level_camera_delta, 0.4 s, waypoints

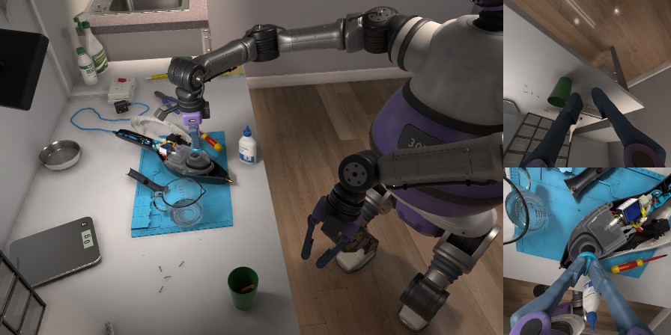R -161 663 803, 0 100 0, -11 0 99, 5. L 120 651 422, -34 91 -25, 85 18 -49, 17. Camera 800, -1 69 72, 100 1 0

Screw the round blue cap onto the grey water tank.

R490523499500500500495 L500500500500500501500
